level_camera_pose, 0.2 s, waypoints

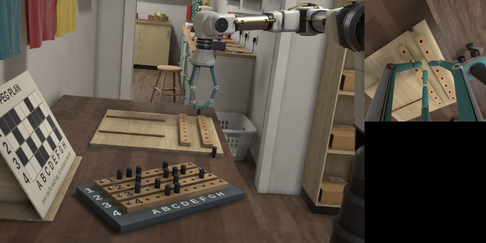R 91 370 1536, 0 100 -1, 53 -1 -85, 22, tips 0 -17 200, 15 9 200, -15 9 200. Base. Camera 453, 2 27 96, 100 -9 0
R523592634500600499553499415022t500500500i500500500m500500500 B500500500

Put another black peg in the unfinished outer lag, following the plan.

R525593653500600500548500412021t500501500 B500499500
